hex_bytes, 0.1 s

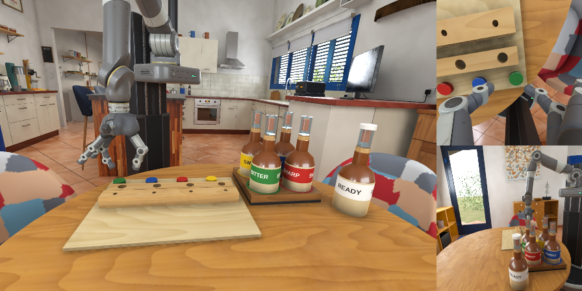R -309 261 671, 0 100 1, -100 0 5, 61, tips 0 -43 176, 30 125 157, 0 41 178, -30 124 158. Camera 348, 1 26 97, 100 -5 0

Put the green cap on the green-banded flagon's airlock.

80084282980080080098D800800800800800800800800800800800800
